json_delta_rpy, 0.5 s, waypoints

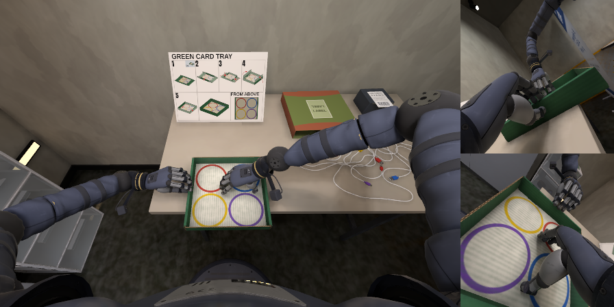R 417 -33 816, 2 3 -100, 0 100 3, 96, tips 16 -9 122, 21 106 124, 4 107 126, -12 107 121, -28 104 103. L 410 154 844, 1 -80 -60, 0 60 -80, 14, tips 15 -33 124, 21 -62 126, 4 -62 125, -12 -62 122, -28 -64 109. Base. Head 0 54. Camera 120 -1 1463, 58 0 -81, 0 -100 0

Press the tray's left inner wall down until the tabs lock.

{"right": {"position": {"x": -1.4, "y": -2.9, "z": -11.8}, "rotation": {"roll": -2.1, "pitch": 0.8, "yaw": 0.3}, "grip": 0.99, "thumb": {"thumb_x": -0.3, "thumb_y": 0.7, "thumb_z": 0.7}, "index": {"index_x": -0.1, "index_y": 0.1, "index_z": 0.0}, "middle": {"middle_x": 0.9, "middle_y": -3.0, "middle_z": 1.0}, "ring": {"ring_x": 0.0, "ring_y": 0.2, "ring_z": 0.0}, "little": {"little_x": -0.2, "little_y": 1.3, "little_z": -0.9}}, "left": {"position": {"x": 1.1, "y": 0.8, "z": -18.9}, "rotation": {"roll": 0.2, "pitch": 0.1, "yaw": 0.1}, "grip": 0.00, "thumb": {"thumb_x": 1.2, "thumb_y": -14.7, "thumb_z": -4.7}, "index": {"index_x": -0.6, "index_y": 8.5, "index_z": -2.8}, "middle": {"middle_x": -0.3, "middle_y": 5.6, "middle_z": -1.7}, "ring": {"ring_x": -0.3, "ring_y": 3.5, "ring_z": -0.9}, "little": {"little_x": 1.0, "little_y": 5.7, "little_z": 0.0}}}
